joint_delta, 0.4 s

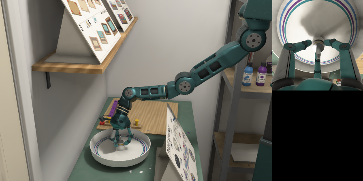R joints -34 44 38 38 -63 108, 509 357 76, 1 1 -100, 4 -100 -1, 41, tips 0 -29 153, 26 15 152, -24 14 152. Torso joints 809. Base. Camera -344 1258 869, 59 -71 -39, -76 -65 1

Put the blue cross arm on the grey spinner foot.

R508485593463442447533t500482500i515509500m484509500
